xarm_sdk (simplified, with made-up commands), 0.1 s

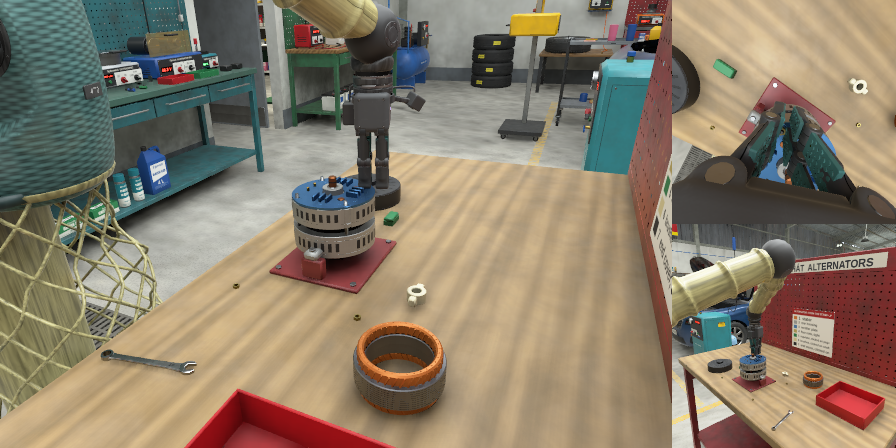R 787 -177 150, 0 -1 -100, -5 -100 1, 10. Camera 802 -954 424, -10 90 -42, 100 9 -4
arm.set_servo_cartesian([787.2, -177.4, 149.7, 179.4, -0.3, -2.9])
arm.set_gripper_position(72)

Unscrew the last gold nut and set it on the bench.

arm.set_servo_cartesian([786.6, -171.9, 149.3, 179.4, -0.2, 23.7])
arm.set_gripper_position(48)
